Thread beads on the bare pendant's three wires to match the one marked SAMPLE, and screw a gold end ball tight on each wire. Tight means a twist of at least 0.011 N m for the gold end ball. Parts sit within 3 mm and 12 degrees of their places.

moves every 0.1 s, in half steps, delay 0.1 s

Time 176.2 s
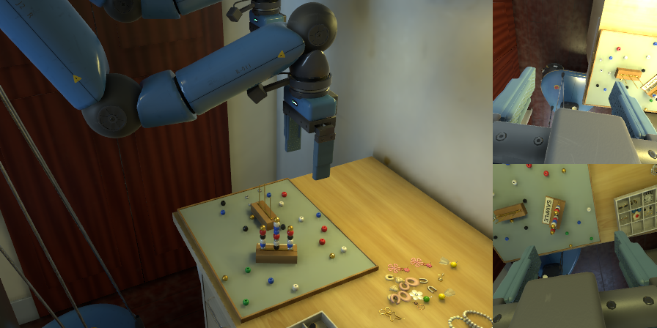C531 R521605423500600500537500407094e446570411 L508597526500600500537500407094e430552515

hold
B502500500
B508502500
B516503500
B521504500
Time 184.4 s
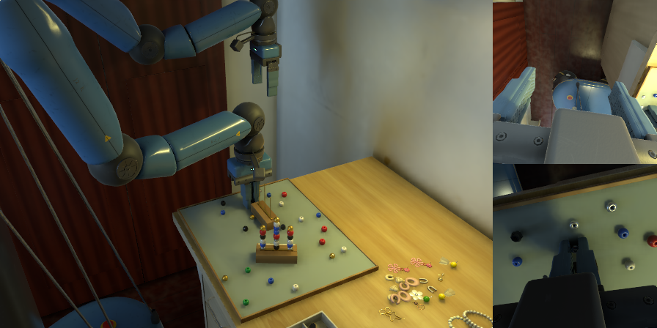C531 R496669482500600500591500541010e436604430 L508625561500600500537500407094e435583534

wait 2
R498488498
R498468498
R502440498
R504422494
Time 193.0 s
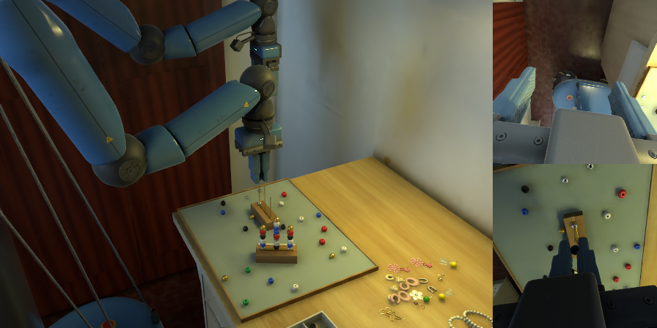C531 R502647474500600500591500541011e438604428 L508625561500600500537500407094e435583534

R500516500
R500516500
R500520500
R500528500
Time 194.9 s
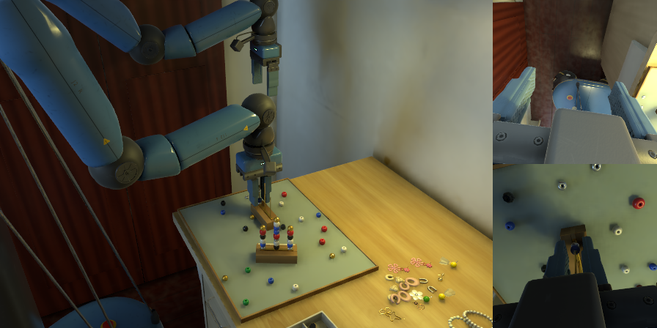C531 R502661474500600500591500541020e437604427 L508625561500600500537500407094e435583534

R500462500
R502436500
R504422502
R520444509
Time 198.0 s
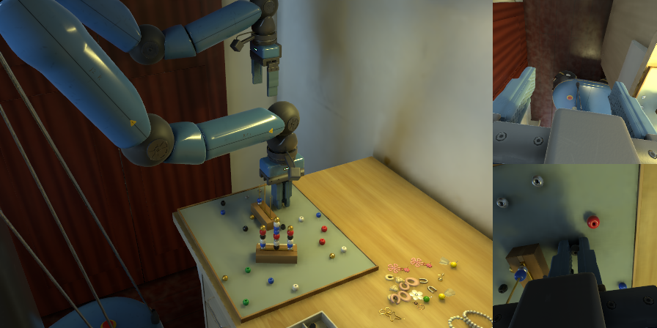C531 R515669481500600500591500541012e450598436 L508625561500600500537500407094e435583534

R490444494500500500505
R480424489
R467420485
R457428480
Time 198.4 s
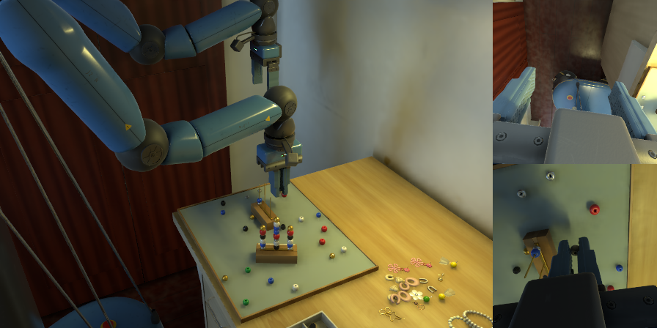C531 R513657479500600500591500541012e447600434 L508626561500600500537500407094e435583534

R459446482
R465466485
R474484489
R482496491
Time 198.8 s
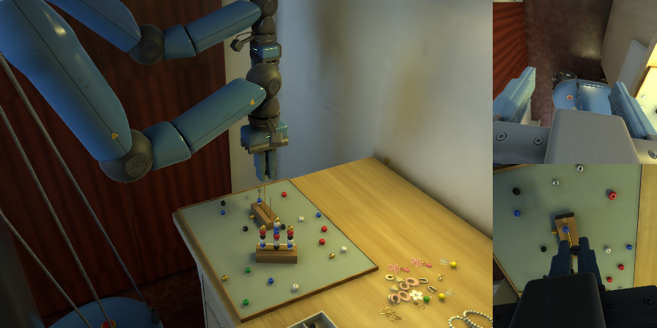C531 R504645475500600500591500541012e440603430 L508625561500600500537500407094e435583534

R490502496
hold
hold
hold
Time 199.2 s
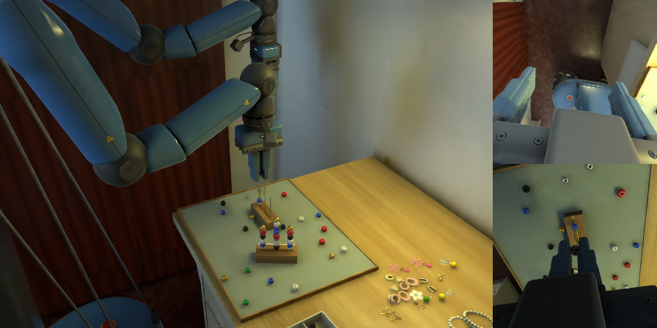C531 R502645474500600500591500541012e439603429 L508625561500600500537500407094e435583534

R500514500
R500526500
R498522500
R500514500
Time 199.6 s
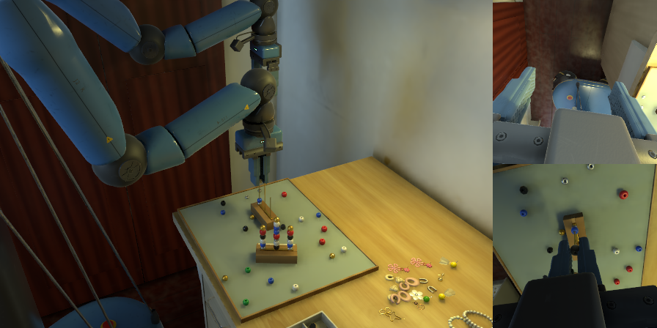C531 R502648474500600500591500541012e438604428 L508625561500600500537500407094e435583534

R500516500
R500522500
R498536500
R500544500
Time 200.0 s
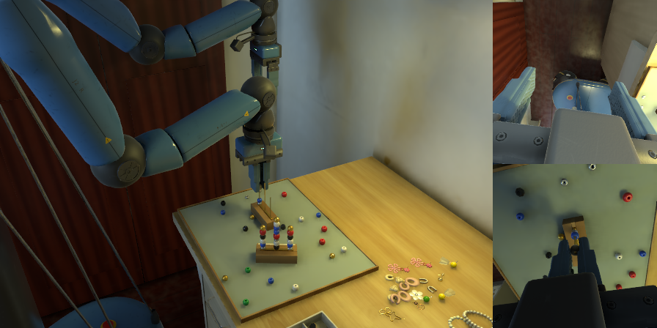C531 R502653474500600500591500541012e438604428 L508625561500600500537500407094e435583534

R500530500
R500512500502500498514
R500504500500500500508
R500500500500500500500
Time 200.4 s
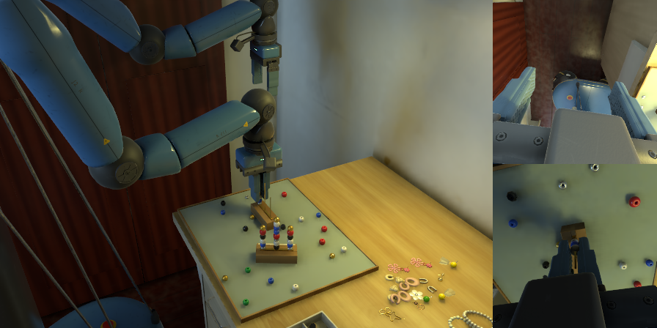C531 R502659474500600500591500541012e437604427 L508625561500600500537500407094e435583534

hold
hold
hold
hold
hold
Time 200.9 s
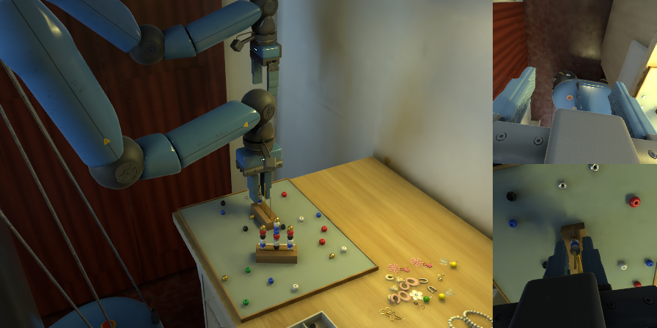C531 R502659474500600500591500541020e437604427 L508625561500600500537500407094e435583534

R498482500
R500462498
R502436496500496500500
R508416490500494500500
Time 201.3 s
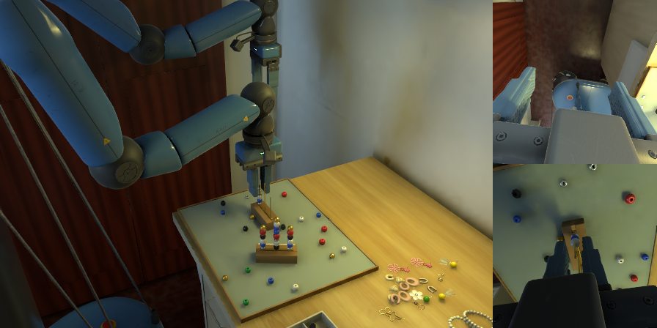C531 R502653474500600500591500541020e437604427 L508625561500600500537500407094e435583534

R523426471500492500500
R536454451498492502500
R544498442498492502500
R546536442500492500500
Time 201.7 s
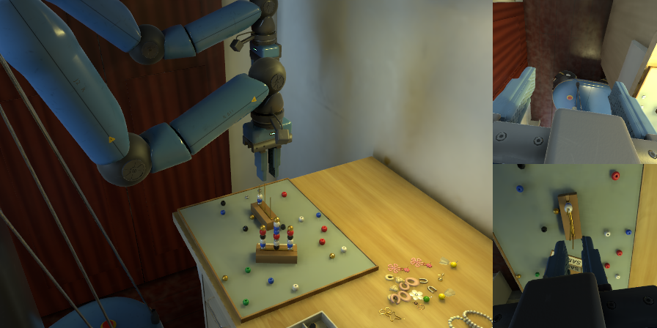C531 R508640467500600500588500547020e441603428 L508625561500600500537500407094e435583534

R538568451500492500500
R525586465500492500500
R513580480500492498500
R504562492500492498500
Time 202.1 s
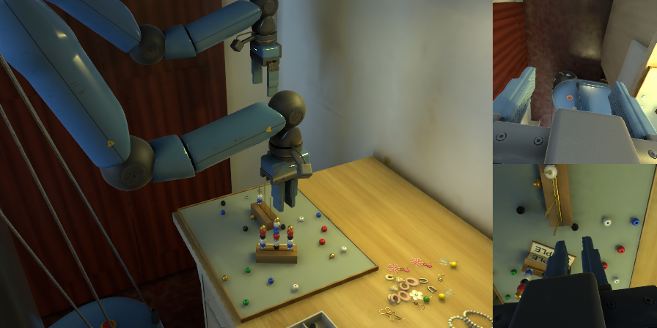C531 R515657457499600501585500553020e443603424 L508625561500600500537500407094e435583534

R502538498500494498500
R500518500500496498500
R500506500
R500502500500498500500
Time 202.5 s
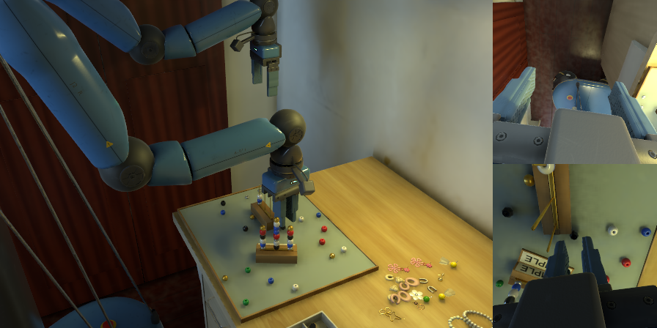C531 R515663457500600500583500556020e442603424 L508625561500600500537500407094e435583534

hold
hold
R498512500
R498524500
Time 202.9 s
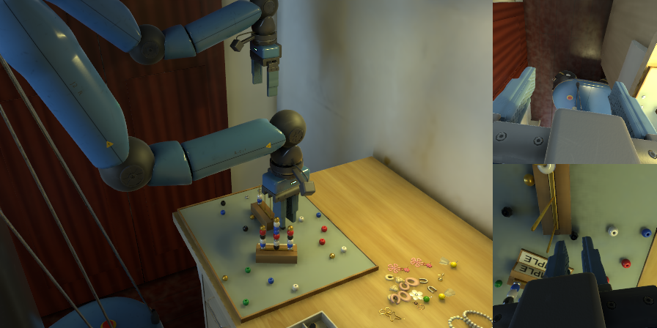C531 R516663457500600501583500556020e443603424 L508625561500600500537500407094e435583534

R498524500
R500518500
R500512500
R500506500
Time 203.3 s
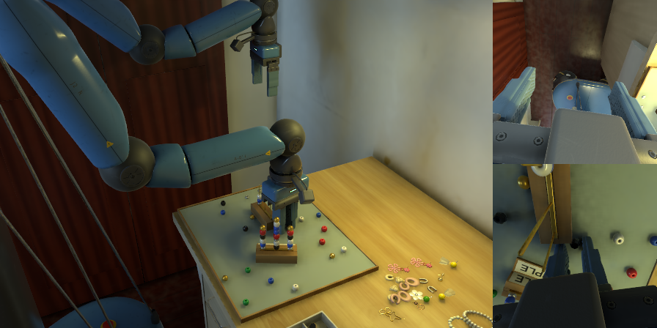C531 R515668457500600500583500556020e443603424 L508625561500600500537500407094e435583534

R500502500
hold
R500500500500500500489
hold
hold
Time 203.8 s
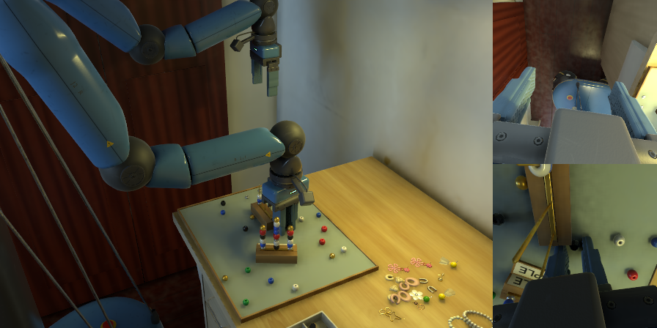C531 R515669457500600500583500556013e443603424 L508625561500600500537500407094e435583534

hold
R500496500
R500484500
R500468500500502500497
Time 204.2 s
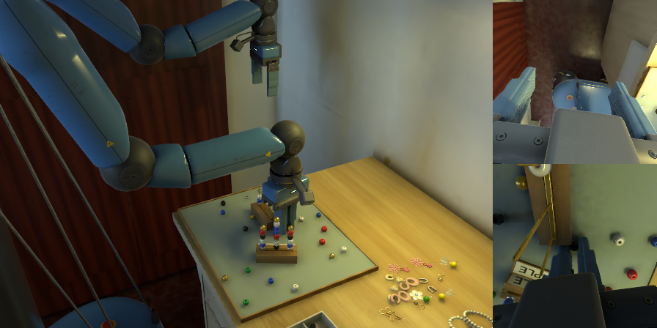C531 R515667457500600500583500556012e443603424 L508625561500600500537500407094e435583534

R498442502500504500500
R498420508500506500500
R495412524498506500500
R491414540498506500500
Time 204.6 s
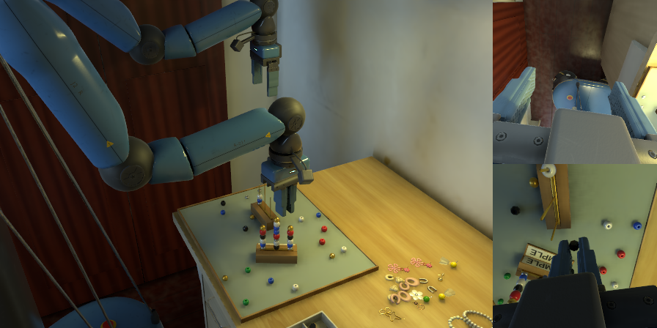C531 R515654458500600500584500554012e442603424 L508625561500600500537500407094e435583534

R484424553500508500500
R476438561500508502500
R468466557500506502500
R462496543500506502500
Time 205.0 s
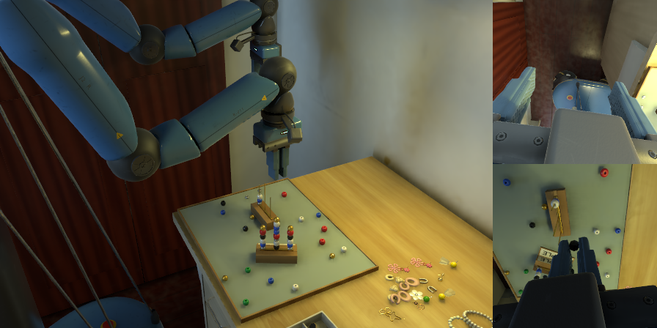C531 R511639470500600500587500549012e445601429 L508625561500600500537500407094e435583534

R463518519500508500500
R468528501502508500500
R478526493502506500500
R488518494500506500500
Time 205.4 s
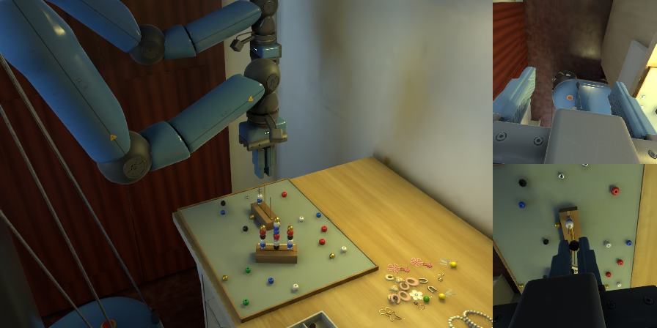C531 R503643473500600500590500543012e439603429 L508625561500600500537500407094e435583534

R494510496500506500500
R496506498
hold
hold
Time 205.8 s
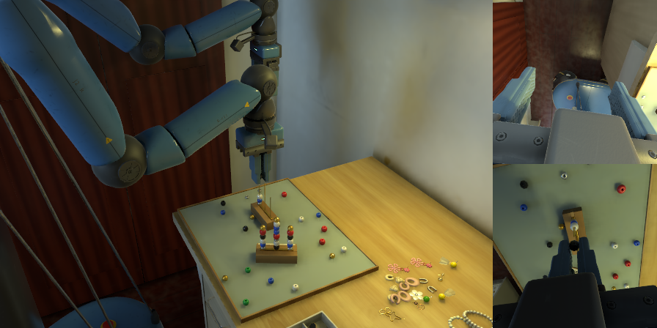C531 R502645473500600500591500541012e438604428 L508625561500600500537500407094e435583534

hold
R500510500
R500522500
R500520500
R500514500
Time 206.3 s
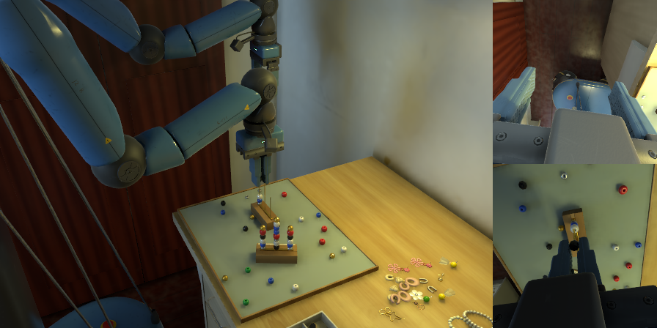C531 R502648473500600500591500541012e438604428 L508625561500600500537500407094e435583534

R500516500
R500520500
R500524498
R500526500
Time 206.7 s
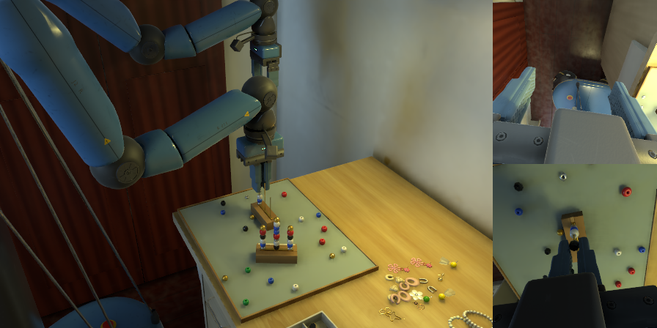C531 R502652473500600500591500541012e437604427 L508625561500600500537500407094e435583534

R498518500
R500508500500500500508
hold
R500500500
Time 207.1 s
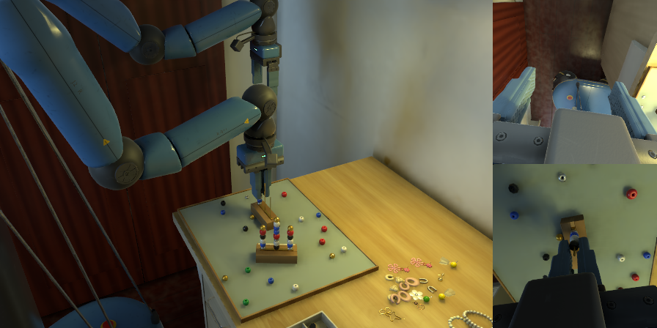C531 R502656473500600500591500541012e437604427 L508625561500600500537500407094e435583534

hold
hold
hold
R498482500
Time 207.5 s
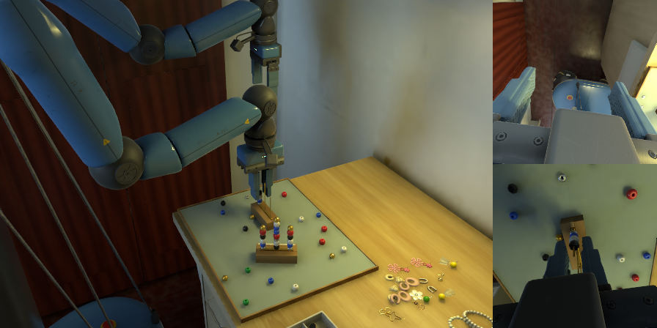C531 R502656473500600500591500541020e437604427 L508625561500600500537500407094e435583534

R500462500
R504446504
R510444510
R523484527
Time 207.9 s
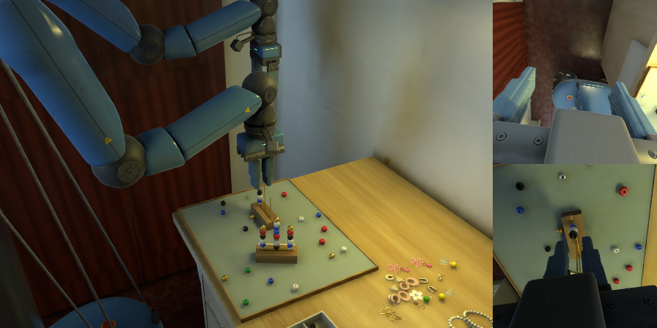C531 R503647473500600500591500541020e438604428 L508625561500600500537500407094e435583534

R536530543
R544560552
R546570554
R540558548
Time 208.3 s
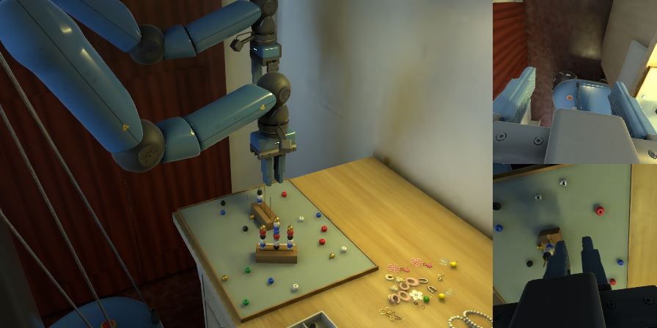C531 R511654483499600500591501541020e446600434 L508625561500600500537500407094e435583534

R533540539
R519524525
R508510510
R502502504
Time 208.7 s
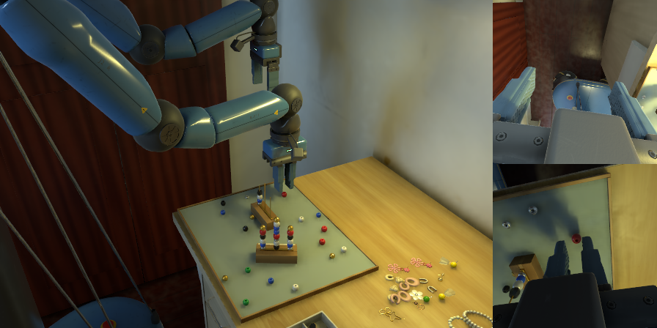C531 R517662490500600500591501541020e454594442 L508626561500600500537500407094e435583534

hold
R500500500
hold
R500502500
R500512500
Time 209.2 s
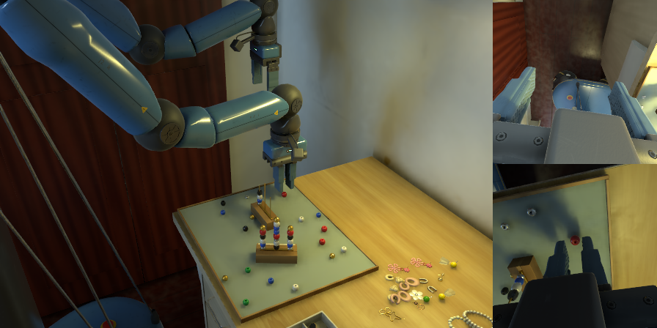C531 R517663490500600500591500541020e455593442 L508625561500600500537500407094e435583534

R500524500
R500524500
R500518500
R500512500
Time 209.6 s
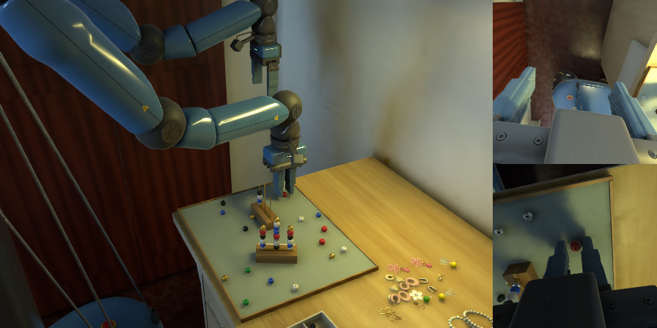C531 R517667490500600500591500541020e455593443 L508625561500600500537500407094e435583534

R500506500
hold
hold
R498500498500500500490
hold
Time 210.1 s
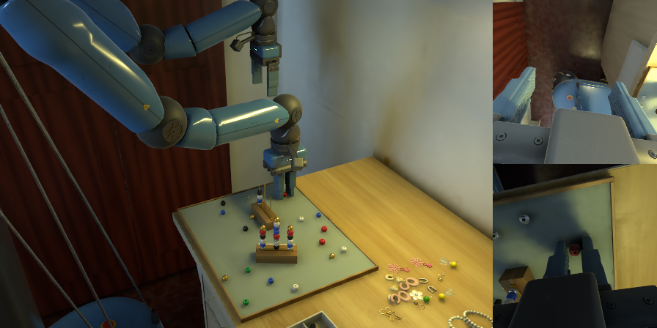C531 R518669490500600500591500541020e456592443 L508625561500600500537500407094e435583534

R500500500
hold
R500496500
R498484498
